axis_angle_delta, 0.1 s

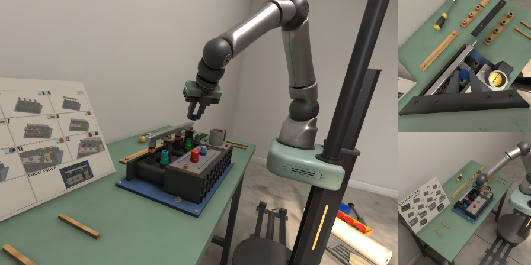R 401 348 193, 36 -35 -86, -71 -71 0, 22. Base. Camera 136 960 311, 35 -90 -26, -91 -39 12

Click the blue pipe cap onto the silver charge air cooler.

position: -4.1 4.2 -0.7; rotation: -0.07 0.89 0.46 0.1; gripper: 0.0
